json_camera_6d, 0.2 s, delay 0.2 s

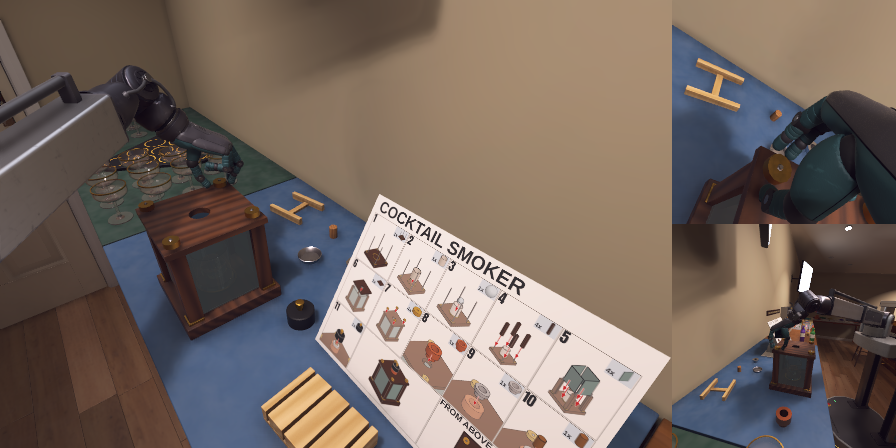R -248 -95 821, 3 82 57, 90 -27 35, 35, tips 15 23 122, 24 73 123, 7 72 122, -8 31 75, -18 32 65. Base. Camera 1457, -2 -83 -56
{"arm": {"position": [-0.248, -0.095, 0.821], "rotation": [-0.442, -0.499, 0.745, 0.897, -0.270, 0.351], "gripper": 0.035, "thumb": [0.015, 0.023, 0.122], "index": [0.024, 0.073, 0.123], "middle": [0.007, 0.072, 0.122], "ring": [-0.008, 0.031, 0.075], "little": [-0.018, 0.032, 0.065]}, "base": [0.000, 0.000, 0.000]}

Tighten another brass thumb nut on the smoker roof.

{"arm": {"position": [-0.246, -0.096, 0.821], "rotation": [-0.430, -0.502, 0.750, 0.902, -0.264, 0.341], "gripper": 0.035, "thumb": [0.015, 0.023, 0.122], "index": [0.024, 0.072, 0.123], "middle": [0.007, 0.072, 0.122], "ring": [-0.009, 0.031, 0.078], "little": [-0.018, 0.032, 0.071]}, "base": [0.000, 0.000, 0.000]}
